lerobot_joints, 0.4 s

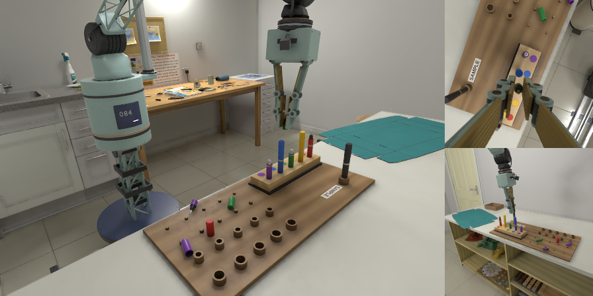R joints -13 52 78 -9 50 95, 942 163 207, 2 -11 -99, -97 -23 1, 15. Torso joints 227. Base. Camera 1399 -447 440, -72 58 -39, 64 76 -5
{"j1.pos": -12.5, "j2.pos": 52.4, "j3.pos": 78.2, "j4.pos": -8.6, "j5.pos": 50.1, "j6.pos": 94.6, "grip.pos": 9, "t1.pos": 227.5, "forward.pos": 0.0, "left.pos": 0.0, "turn_left.pos": 0.0}

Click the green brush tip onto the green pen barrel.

{"j1.pos": -14.0, "j2.pos": 55.9, "j3.pos": 77.9, "j4.pos": -8.8, "j5.pos": 45.8, "j6.pos": 92.0, "grip.pos": 0, "t1.pos": 227.5, "forward.pos": 0.0, "left.pos": -0.1, "turn_left.pos": 0.0}
